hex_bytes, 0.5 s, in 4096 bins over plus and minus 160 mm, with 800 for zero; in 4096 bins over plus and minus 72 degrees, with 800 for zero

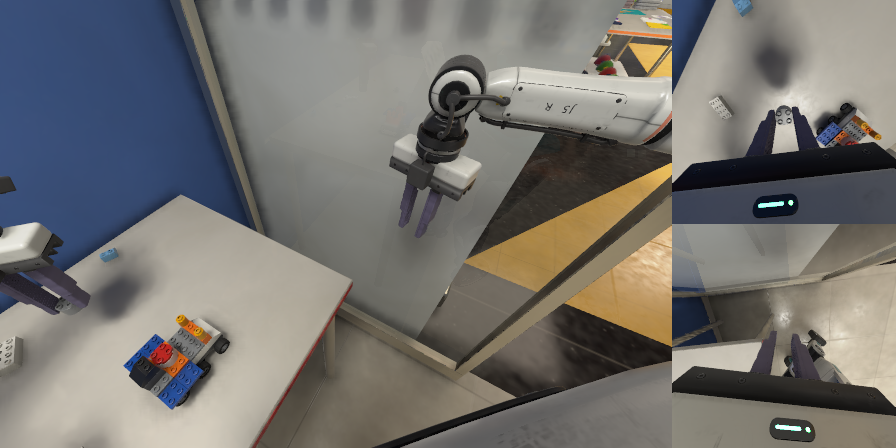R 153 384 354, -1 100 0, 70 0 -71, 28. L -471 429 212, -1 100 1, 96 1 30, 31. Base. Head -15 47. Camera 562, 0 73 68, 100 0 0

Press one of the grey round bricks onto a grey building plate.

800800800800800800C8D535D247F27FF7FDB17D67800800800800800
